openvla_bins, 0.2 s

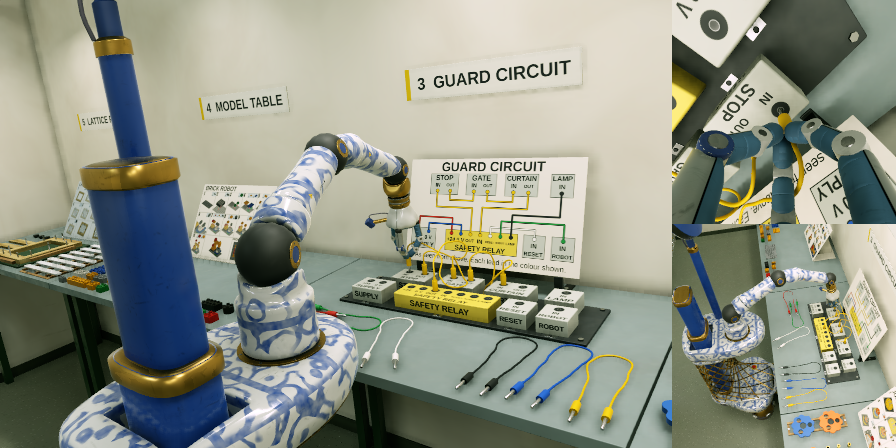R 202 83 1578, 18 91 38, 40 -42 81, 2, tips 0 -9 145, 9 4 145, -8 3 145. Base. Camera 1322, -12 -96 -24

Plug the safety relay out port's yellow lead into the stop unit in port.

128 134 129 127 128 128 0 128 129 128 126 127 127 130 127 128 128 128 128
